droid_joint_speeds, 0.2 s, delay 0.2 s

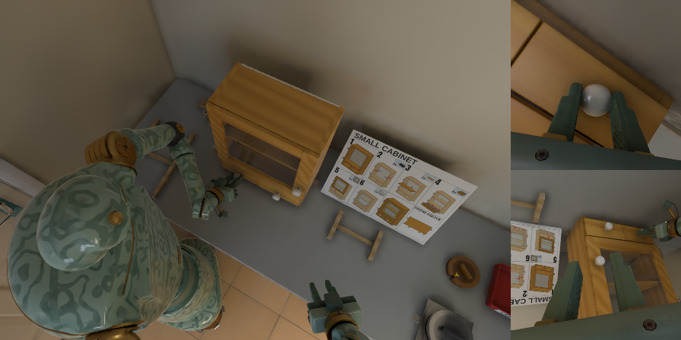R joints 66 34 -28 85 138 -128 0, 534 -191 329, 2 66 -75, -100 5 2, 30. L joints 34 40 -84 118 39 -154 -158, 382 274 56, 66 61 -43, -75 56 -36, 29. Torso joints 357. Base. Camera 363 -218 1181, 8 41 -91, 98 -20 -1

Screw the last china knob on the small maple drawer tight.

[0.00, 0.00, 0.00, 0.00, 0.00, 0.00, 0.00, 0.73, -0.01, -0.02, 0.00, -0.01, 0.00, -0.03, -0.01, 0.62, 0.000, 0.000, 0.000, 0.00]
